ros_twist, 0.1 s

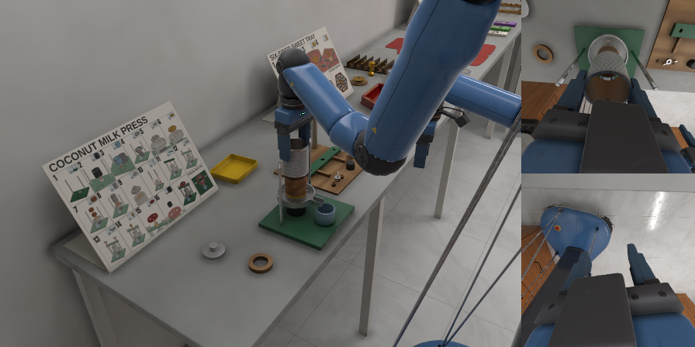R 331 -200 127, 0 0 -100, 40 -91 0, 61. L 511 108 209, 0 0 -100, 10 -99 0, 68. Base. Camera -210 829 788, 65 -54 -54, -67 -74 -6

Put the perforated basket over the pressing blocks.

right_twist: {linear: {x: 0.000, y: 0.000, z: 0.000}, angular: {x: 0.00, y: 0.00, z: 0.00}}
right_gripper: {position: 0.061}
left_twist: {linear: {x: -0.004, y: -0.001, z: -0.035}, angular: {x: 0.00, y: 0.00, z: 0.00}}
left_gripper: {position: 0.055}
cmd_vel: {linear: {x: 0.000, y: 0.000}, angular: {z: 0.00}}
